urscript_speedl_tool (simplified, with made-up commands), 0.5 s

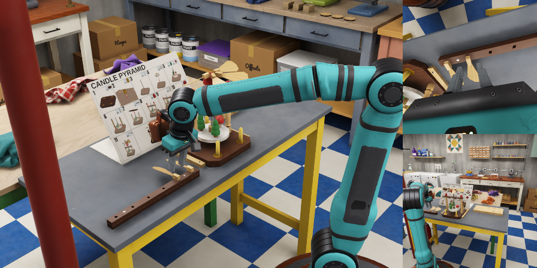R -100 819 1292, -15 98 14, -69 0 -72, 31. Base. Camera 904, -1 48 88, 100 3 0

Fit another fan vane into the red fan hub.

speedl(in_tool([-0.004, -0.003, 0.048, 0.00, 0.07, -0.02]), a=5)
rq_move(182)
set_base([0.000, 0.000, 0.000])
